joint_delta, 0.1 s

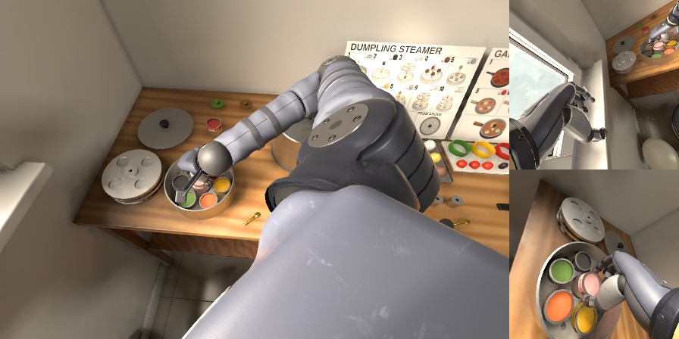R joints 41 63 -79 128 13 -71 76, 416 -245 934, 0 -10 -100, 100 0 0, 32, tips 15 15 124, 15 77 126, 7 45 63, -10 43 56, -22 42 51. L joints 72 77 -45 127 97 -78 11, 420 261 1255, 0 0 -100, -77 63 0, 40, tips 15 -9 124, 15 -84 126, 6 -44 74, -10 -40 66, -21 -39 59. Torso joints 831. Base. Head -56 58. Camera 89 -57 1528, 30 -44 -85, -83 -56 0

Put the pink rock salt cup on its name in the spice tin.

R493496498490491507503485t500523495i503475495m500499500r500500500l500500500 Lt500500500i500501500m500500500r500500500l500500500 B500500500
